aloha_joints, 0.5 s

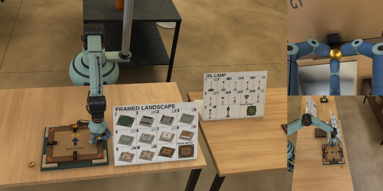R joints 1 40 79 0 52 -142, 575 -6 41, 0 0 -100, -78 63 0, 19, tips 0 -17 131, 15 9 131, -15 8 131. Torso joints 266. Base. Camera 1537 -32 1221, -72 18 -67, 17 98 8
[0.010, 0.694, 1.384, 0.001, 0.915, -2.470, 0.13, 0.000, -0.017, 0.131, 0.015, 0.009, 0.131, -0.015, 0.008, 0.131, 0.266, 0.000, 0.000, 0.000]

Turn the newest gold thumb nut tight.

[0.010, 0.692, 1.384, 0.000, 0.916, -2.033, 0.03, 0.000, -0.012, 0.129, 0.007, 0.004, 0.127, -0.007, 0.005, 0.127, 0.266, 0.000, 0.000, 0.000]
